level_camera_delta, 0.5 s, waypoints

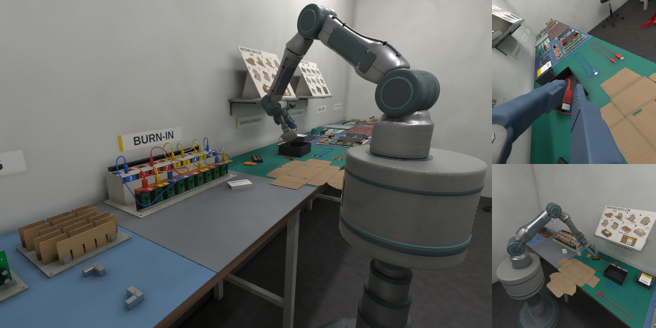R 246 181 1398, 55 47 70, 27 69 -67, 15. Base. Camera 1177, 0 27 96, 100 0 0

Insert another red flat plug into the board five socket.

R538426496520584575485 B500500500
